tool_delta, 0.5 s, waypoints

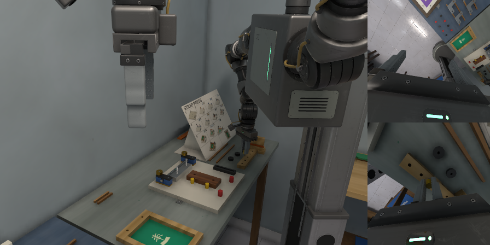R 315 643 1307, 0 100 0, -45 0 89, 15. L -54 116 378, 0 100 0, -2 0 100, 110. Base. Camera 703, 1 36 93, 100 -2 0

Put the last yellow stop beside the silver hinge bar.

R681485475500500563485 L501500501500500500500 B500500500
